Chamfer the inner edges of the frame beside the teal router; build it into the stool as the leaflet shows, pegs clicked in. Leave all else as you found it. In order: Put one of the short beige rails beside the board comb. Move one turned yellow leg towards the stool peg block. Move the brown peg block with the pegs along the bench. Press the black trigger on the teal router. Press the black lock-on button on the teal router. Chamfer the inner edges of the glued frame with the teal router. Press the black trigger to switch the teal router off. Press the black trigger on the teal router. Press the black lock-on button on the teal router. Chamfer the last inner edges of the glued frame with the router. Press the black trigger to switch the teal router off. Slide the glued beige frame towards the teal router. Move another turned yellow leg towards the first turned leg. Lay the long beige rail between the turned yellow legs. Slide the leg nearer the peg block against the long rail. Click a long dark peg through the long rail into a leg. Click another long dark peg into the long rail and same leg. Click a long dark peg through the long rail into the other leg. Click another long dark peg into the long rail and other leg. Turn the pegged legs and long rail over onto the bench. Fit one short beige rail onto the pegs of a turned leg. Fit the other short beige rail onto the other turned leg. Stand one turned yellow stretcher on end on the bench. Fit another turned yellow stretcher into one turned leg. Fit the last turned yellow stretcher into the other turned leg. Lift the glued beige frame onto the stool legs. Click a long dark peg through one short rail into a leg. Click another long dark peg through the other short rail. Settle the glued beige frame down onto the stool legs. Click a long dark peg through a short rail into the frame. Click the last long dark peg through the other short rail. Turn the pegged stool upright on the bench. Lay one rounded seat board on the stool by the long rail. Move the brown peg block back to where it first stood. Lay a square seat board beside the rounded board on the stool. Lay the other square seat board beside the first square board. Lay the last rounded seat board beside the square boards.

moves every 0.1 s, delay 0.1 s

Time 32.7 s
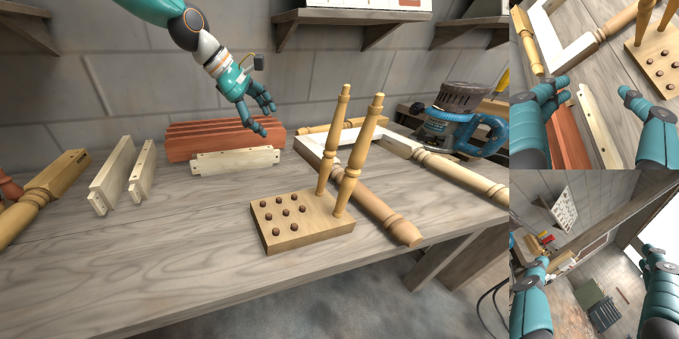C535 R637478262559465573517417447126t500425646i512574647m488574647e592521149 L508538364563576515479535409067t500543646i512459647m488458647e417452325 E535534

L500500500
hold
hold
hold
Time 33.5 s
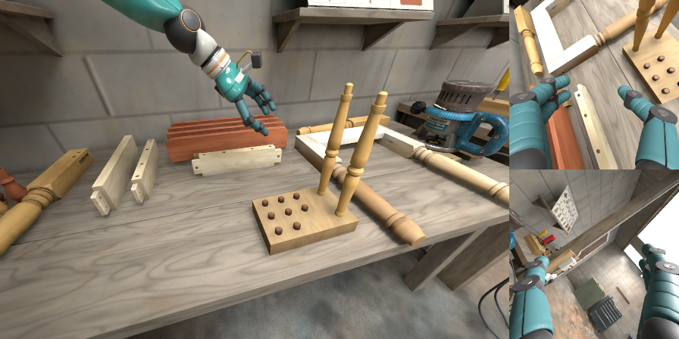C535 R637478262559466573517417447126t500425646i512574647m488574647e593521149 L508538364565575514483533407067t500543646i512459647m488458647e416454325 E535534

B473520498
B469524498
B465528498
B461531498
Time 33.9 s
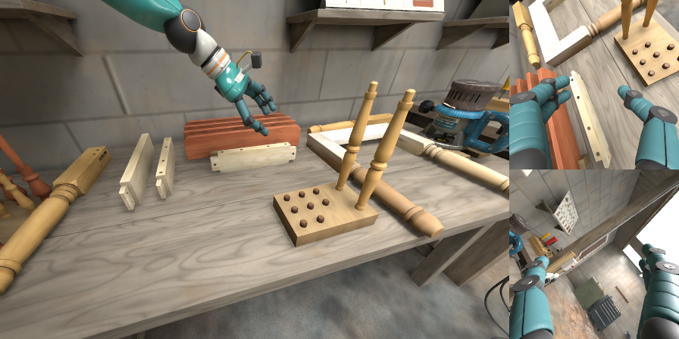C535 R637478262559465573517417447126t500425646i512574647m488574647e594521150 L508538364565574514483533407067t500543646i512459647m488458647e418454325 E535534

B457533497
B455534497
B454536498
B454537498
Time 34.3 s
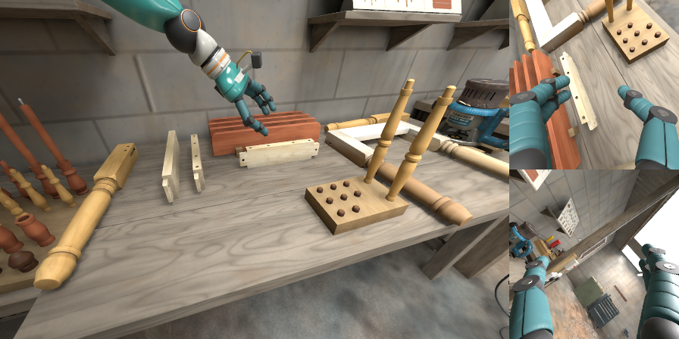C535 R637478262559465573517417447126t500425646i512574647m488574647e595521150 L508538364565574514483533407067t500543646i512459647m488458647e419454325 E535534

B453537497
B454535497
B456534497
B458533498
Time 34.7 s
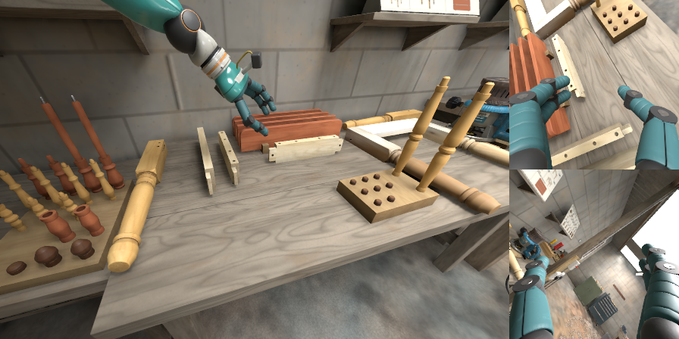C535 R637478262559465573517417447126t500425646i512574647m488574647e595521150 L508538364565574514483533407067t500543646i512459647m488458647e419454325 E535534

B461530498
B465527498
B470523498
B474520498
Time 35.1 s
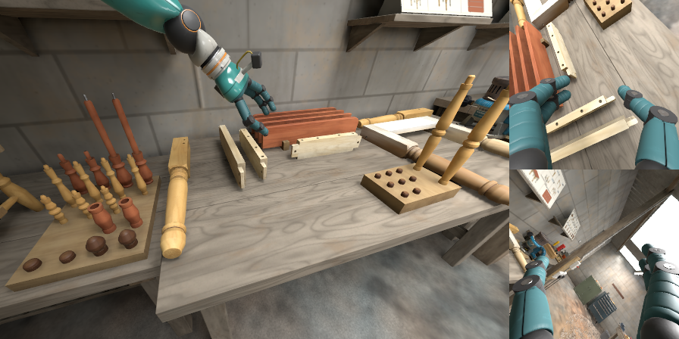C535 R637478262559465573517417447126t500425646i512574647m488574647e595521150 L508538364565574514483533407067t500543646i512459647m488458647e418454325 E535534

B480516499
B486511499
B492506500
hold
